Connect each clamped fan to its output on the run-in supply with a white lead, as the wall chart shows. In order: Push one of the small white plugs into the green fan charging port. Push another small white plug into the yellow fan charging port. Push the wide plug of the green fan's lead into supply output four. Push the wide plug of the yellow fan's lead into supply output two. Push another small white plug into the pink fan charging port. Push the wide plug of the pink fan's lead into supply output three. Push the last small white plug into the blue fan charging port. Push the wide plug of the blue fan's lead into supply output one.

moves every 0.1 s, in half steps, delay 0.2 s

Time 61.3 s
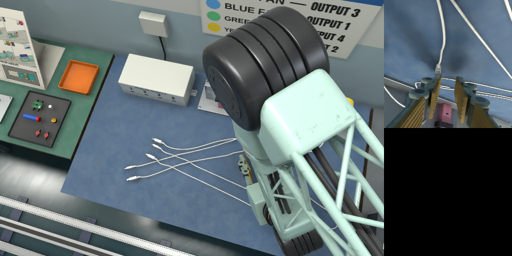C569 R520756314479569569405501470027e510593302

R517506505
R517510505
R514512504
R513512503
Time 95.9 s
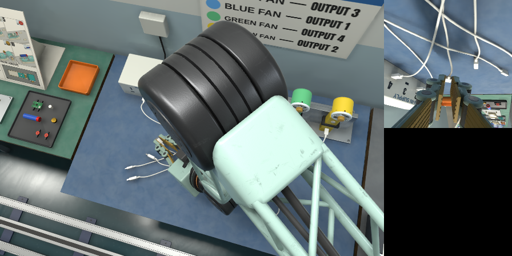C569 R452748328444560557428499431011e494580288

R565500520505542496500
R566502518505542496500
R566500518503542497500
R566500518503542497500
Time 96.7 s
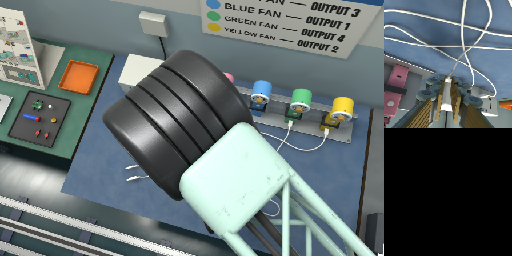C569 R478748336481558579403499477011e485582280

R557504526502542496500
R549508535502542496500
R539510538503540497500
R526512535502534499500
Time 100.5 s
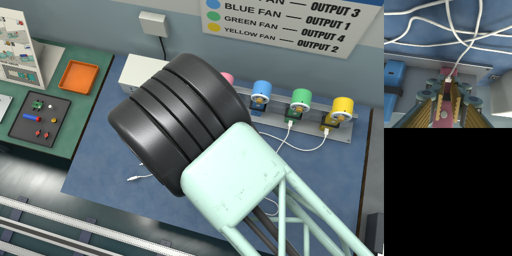C569 R498752355522557579404500527011e485586282

R502500499500500500514
R500500500500500500511
hold
hold
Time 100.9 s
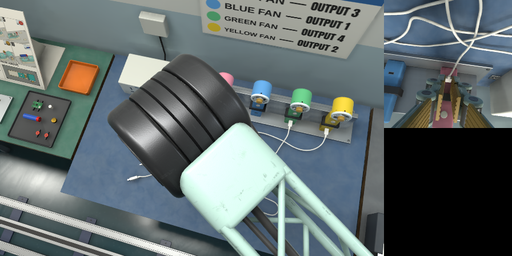C569 R498752355522557579404500527011e485586281

hold
hold
R500496497499498498500
R497486487497490500500
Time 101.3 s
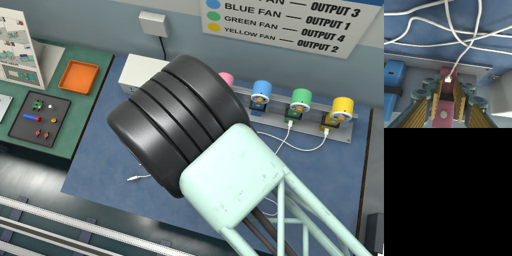C569 R497752355522557579404500527023e485586281

R493474475497480500500
R486466467497470500500
R477466465496464498505
R465474464496462498500
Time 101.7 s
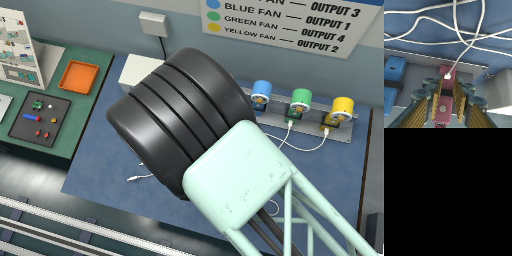C569 R496748351515558580402501518023e486582281

R455486464496462498500
R447496466494462499500
R441502468494462499500
R438504468494460499500
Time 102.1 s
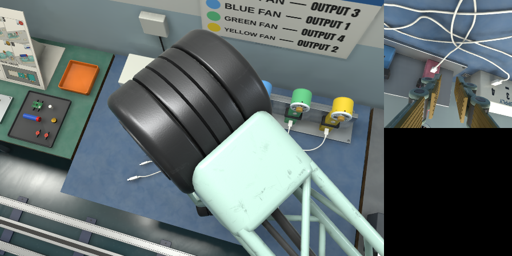C569 R489743344495560580400503492028e489575281

R437504466494460499500
R438504468496460501500
R438502468494458502500
R439504470493458501500
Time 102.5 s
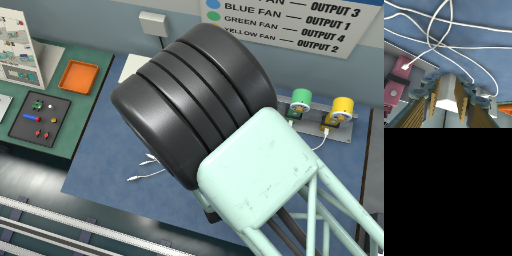C569 R476744337477563574406505467028e490573281

R439502470493458501500
R438502468493458501500
R439504470493458501500
R439504470493458501500
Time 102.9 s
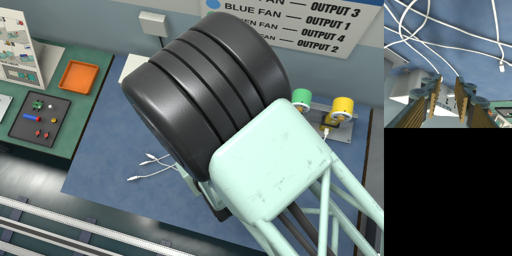C569 R464745330459566563418504443028e493572283

R439508467493458501500
R444514466493458501500
R448518468493460501500
R459520474493464501500
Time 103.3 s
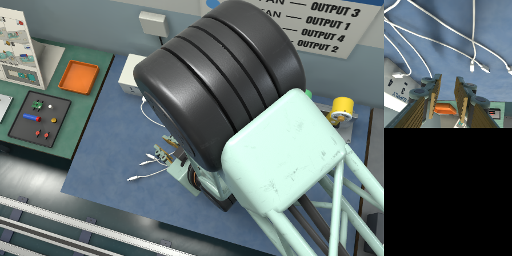C569 R451746323445568548437503423028e495570285

R469518481494472502500
R483510488
R492502496497492503500
hold
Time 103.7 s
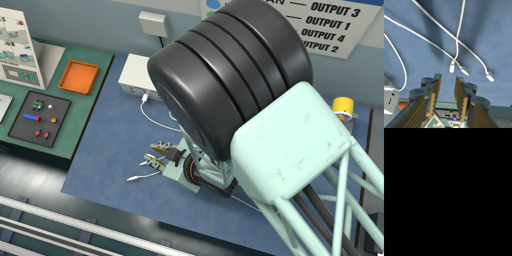C569 R444750318437570534454501411028e498572288

R501500502
R499502498
R485508491
R473516486500498500500
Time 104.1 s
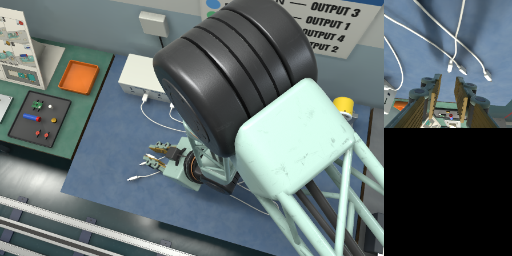C569 R443750318436570532456500410028e499573289

R472522484
R480522488
R489522493
R495520497
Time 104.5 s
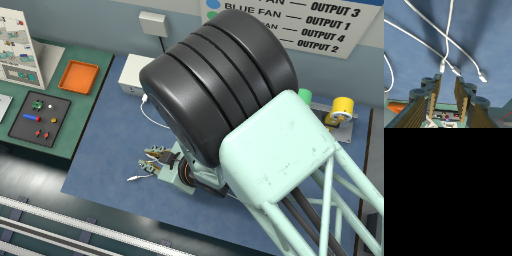C569 R439753316435570531456500410028e495576287

R500514500
hold
hold
R505502506
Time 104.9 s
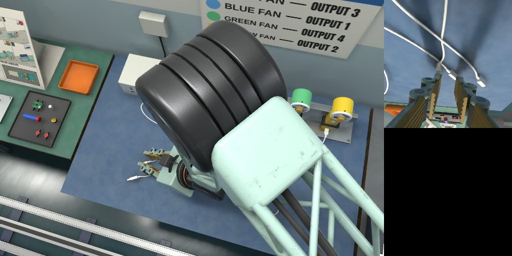C569 R437756315435569532456500410027e493579287

R507500512
R510500515
R509504514
R507508512
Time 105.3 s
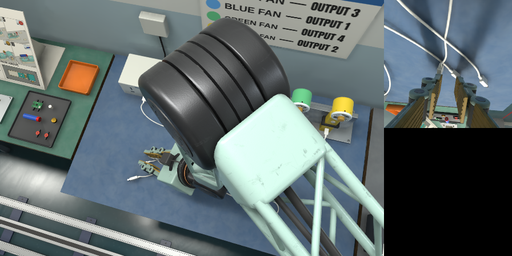C569 R438756317435569532456500410027e494579287

R506508513
R504510512
R506510511
R516506510
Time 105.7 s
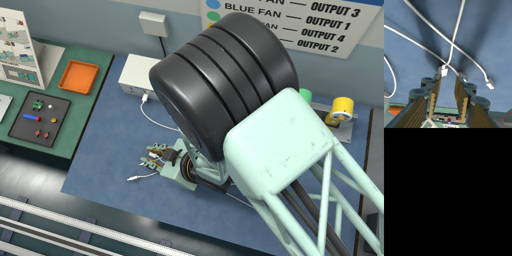C569 R440757320435569532456500410028e497580289

R523500512
R519502508
R507508502500500500488
R500510500500500500500
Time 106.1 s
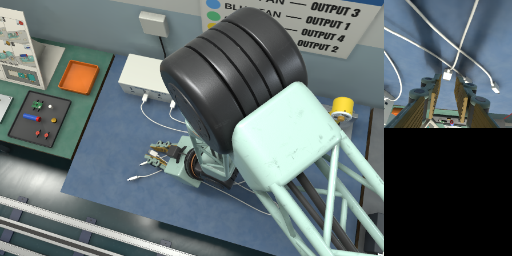C569 R443758322435570532456500410028e499581292

R498508501
R498504501
R498506501
R498506501
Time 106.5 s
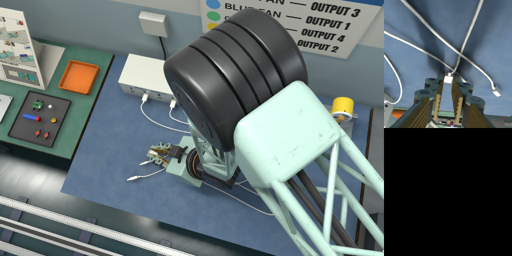C569 R443759322435569531457500410016e500582293

R500506500
hold
R500502500500500500492
R500502500500500500492
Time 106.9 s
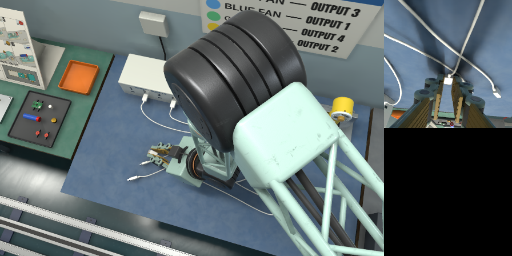C569 R443760322435569531456500410016e500583293

R500502500500500500492
hold
hold
hold
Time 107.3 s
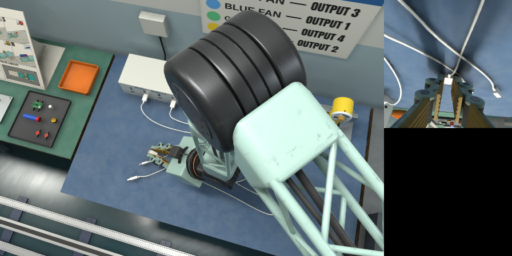C569 R443760322435569531456500410015e500584293

hold
hold
hold
R500490500500510500500
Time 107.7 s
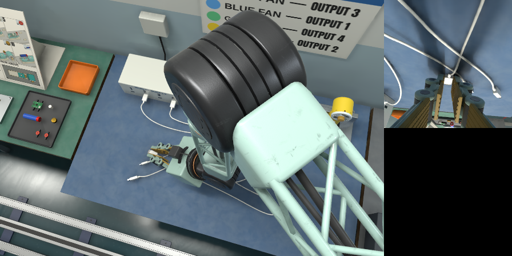C569 R443760322435569531456500410015e500584293

R501476502500520500500
R500464503502530499500
R498460507500536497500
R496464511500540497500
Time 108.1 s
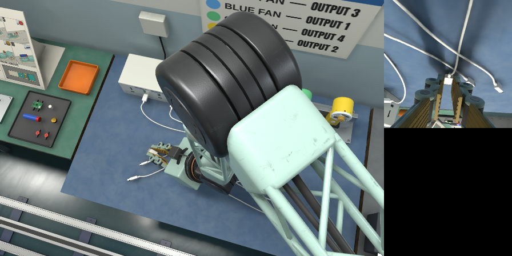C569 R443757322437569536449499414015e498582291

R497470518503540497500
R496478524503540497500
R496484529503542497500
R495490538502542496500
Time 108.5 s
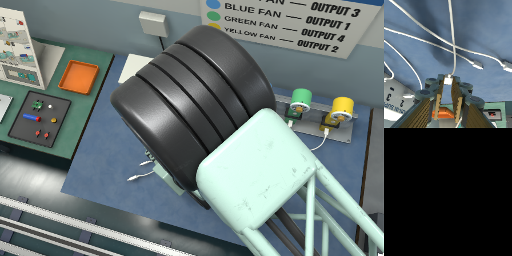C569 R443750325449569550429498430015e489574281

R493496542502540496500
R493500545502540496500
R491502546503542497500
R492502548503542497500
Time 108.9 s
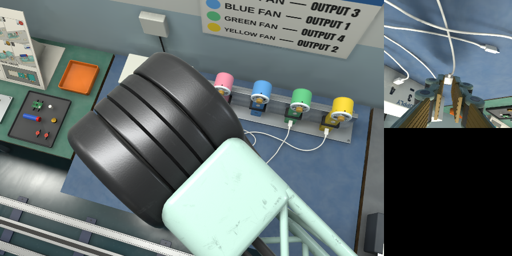C569 R442749333464570562413499451015e482572273

R492502548503540497500
R493502545503540497500
R494504543502540499500
R497508544502540499500
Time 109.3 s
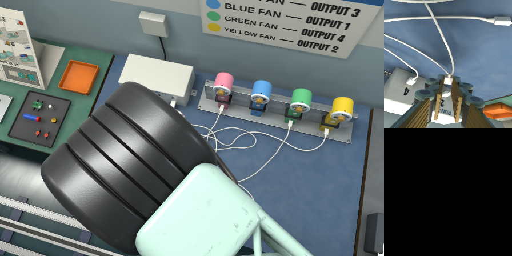C569 R441749343483570570403499477015e475575268

R501506546502538499500
R504508543502538499500
R506512542502536499500
R506510533502530499500
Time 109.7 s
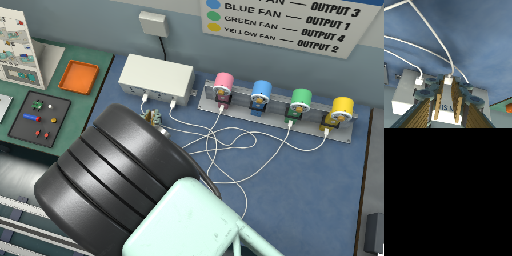C569 R441751353503570571400500505015e471580265

R505508525502522499500
R503504513503512500500
hold
hold
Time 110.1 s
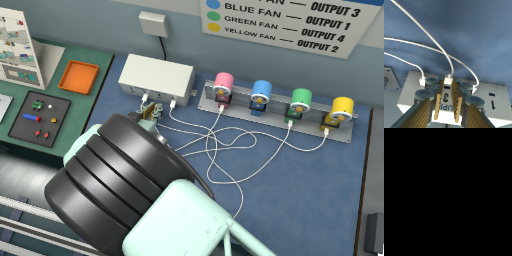C569 R442753359518570569403501524015e469588266

hold
R499502508
R500502516498502501500
R502502519
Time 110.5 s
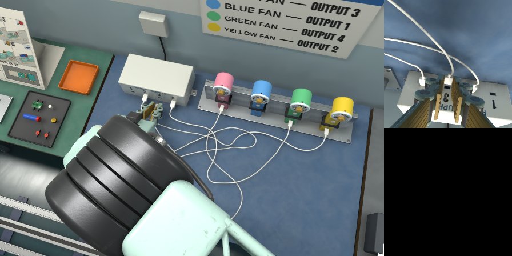C569 R442753359518569570403500525015e469589266

R503500516
R503498513
R503500510
R503500510
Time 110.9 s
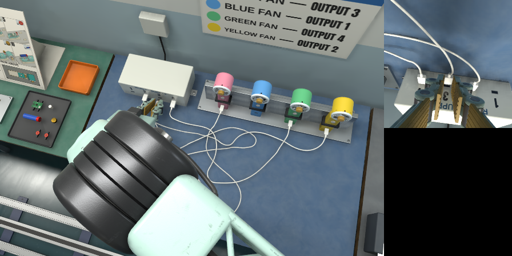C569 R442753363518570569403500526015e470590268

R503500510
R502500509
R502500509
R502500509503500500500
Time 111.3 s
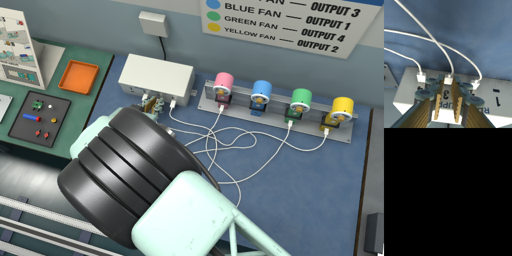C569 R443753365518570569403500526015e471591269

hold
hold
R502500512
R504500515
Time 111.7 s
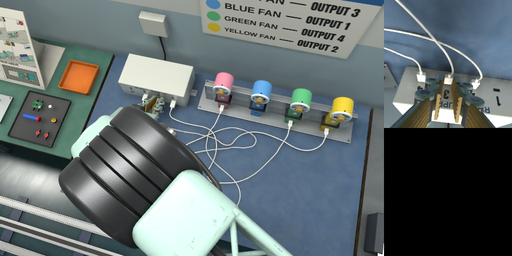C569 R443753365517570569403499525015e471591269

R503500516
R504500515
hold
R502500512
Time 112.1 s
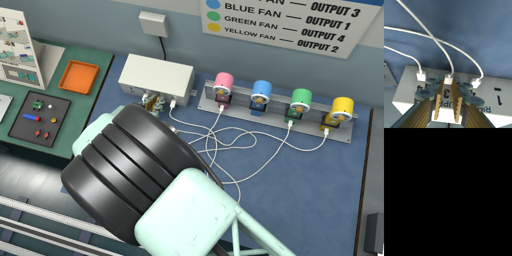C569 R443753366518570569403499526015e472591270

R501500507
R500500503
R500500500
R499500498
hold
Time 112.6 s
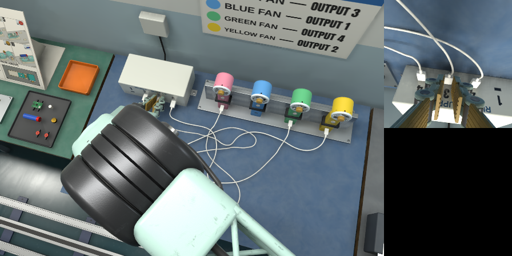C569 R443753366518570569403499526015e472591270

hold
hold
R501500502500500500515
R501498502499500498507
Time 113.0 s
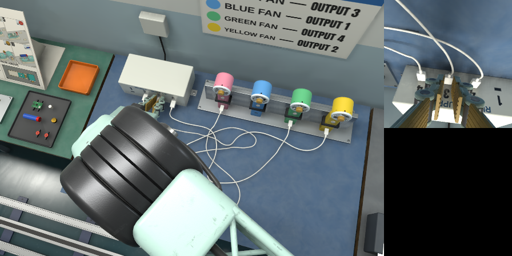C569 R443753366518569570403499526015e471591269

hold
R500500500
hold
hold
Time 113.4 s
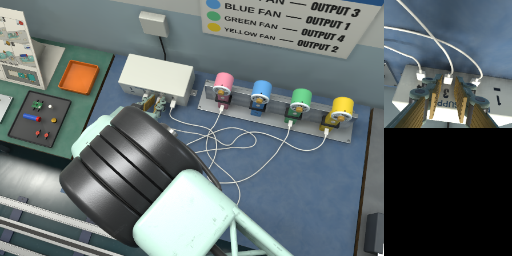C569 R443753366518569570403500525027e471591269

hold
R499502498500502500500
R498504494500504500500
R498504494500504500500
hold
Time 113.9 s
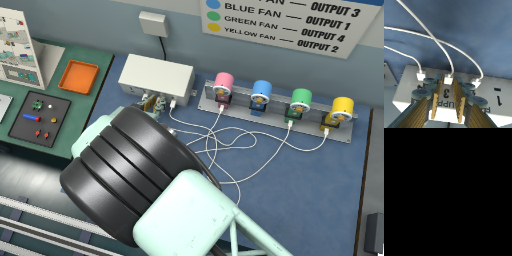C569 R443753366519569569403500526022e471591269

hold
hold
R500500500500500500478
hold
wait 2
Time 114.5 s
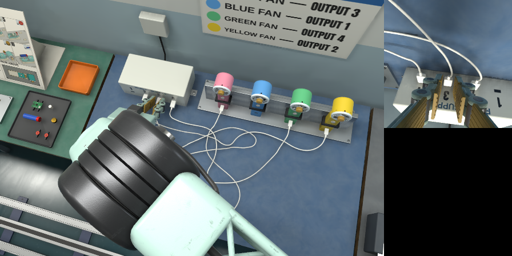C569 R443754365520569569404500528022e470592268

hold
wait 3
R501500504
R503500510
R503500513
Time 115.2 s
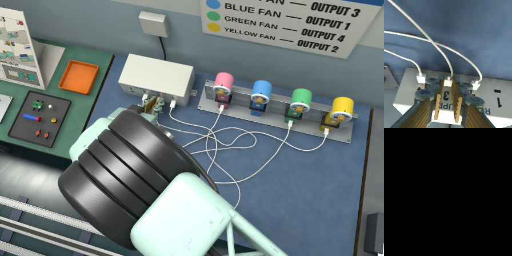C569 R443754365520569569404500528015e470592268

R503500516
hold
hold
R501502507
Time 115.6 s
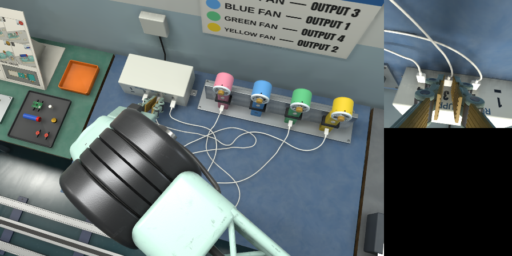C569 R443754365520571568404500528015e471592269

R500502503
R500500500
R499500498
hold
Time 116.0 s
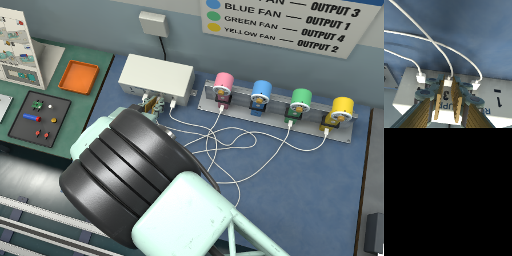C569 R443754365519570569404500527015e471592269

hold
hold
R501500502500500500514
R500500500499502498511
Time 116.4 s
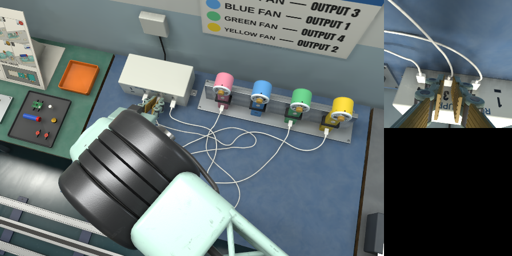C569 R443754365519569570404499527015e470592269

R500500500
hold
R500498500500498500500
R499492496500490500500
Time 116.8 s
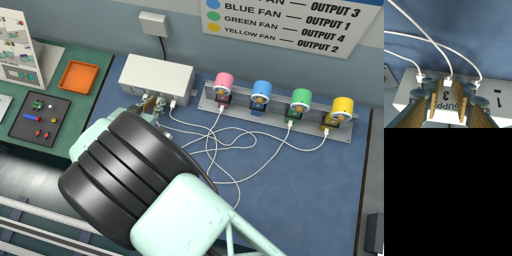C569 R443754365520569569404500528026e470593268

R497484490501478502500
R496478485501468502500
R496478483500464503500
R495476481500462503500
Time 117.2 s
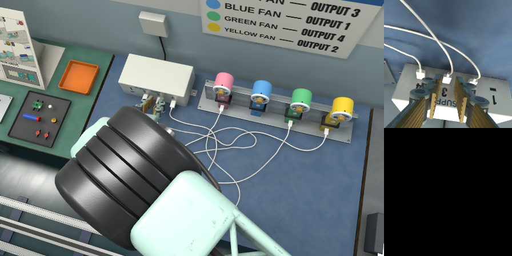C569 R442752364513569572402500518026e471589268

R494478477500460503503
R494482477500460503500
R495488475500460503500
R494490474500460503495
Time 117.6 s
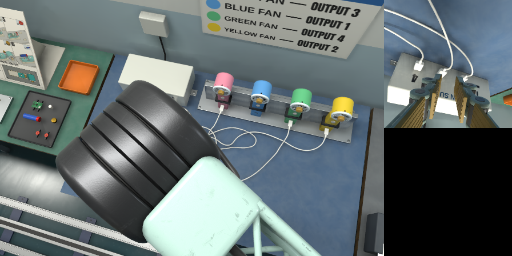C569 R441747359492568573400499490029e476579270

R496492473501460504500
R497496471501460504500
R496500470500458503500
R496500467500458503500
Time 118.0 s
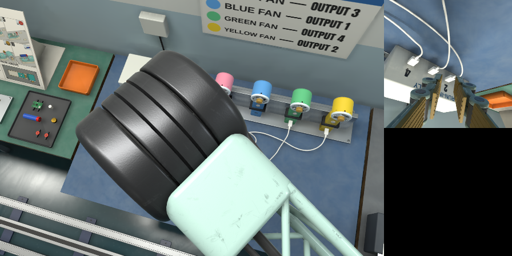C569 R440744354472567569407498464024e483574275

R496502467499458506500
R498502466499458506500
R496504467499458506500
R498504466499456506500
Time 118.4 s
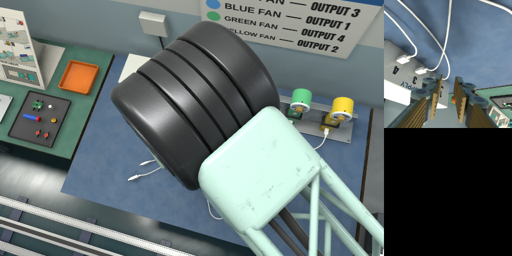C569 R439744347453566559420498440024e490572281

R498502466499456506500
R498502466498456504500
R496502467498456504500
R498504468499456506500
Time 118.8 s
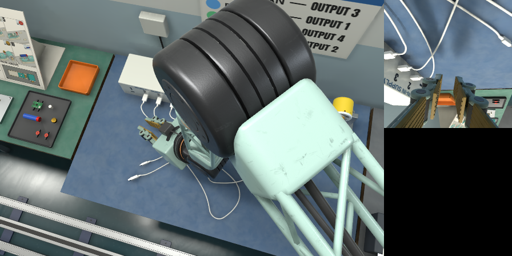C569 R439745339438564545440498420024e499573289

R499504467499456506500
R499504467498456504500
R499504467500458503500
R499506467500458503500
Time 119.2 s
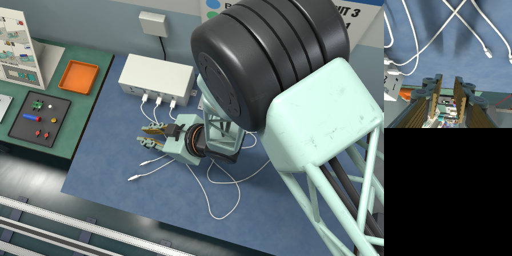C569 R438745332427563526466498406024e508575296

R496508467498456504500
R498510468498456504500
R500512472501458504500
R499512470501458504500
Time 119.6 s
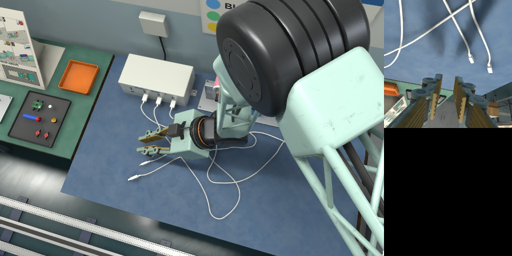C569 R437747325422562504494499400024e514578300

R497514471500460503500
R498514478500466503500
R499510483500474503500
R501508492498486501500
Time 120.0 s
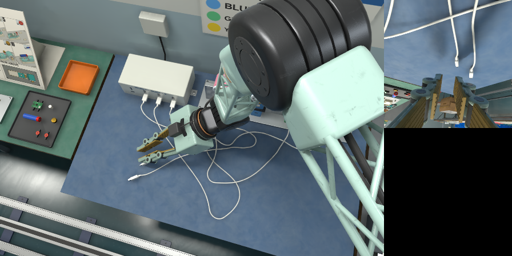C569 R437749319422561483521500402024e518583304

R500502497
hold
hold
R517504505503494495500
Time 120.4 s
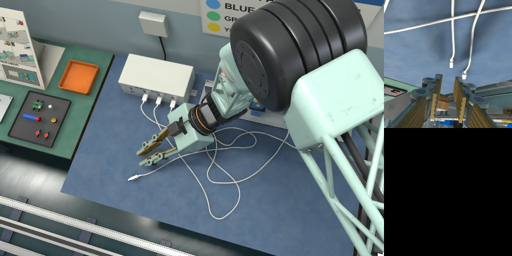C569 R437750317424560476530500405024e518587305

R537508511504486489500
R552510517506480485500
R555514520506480482500
R543520514506484485500
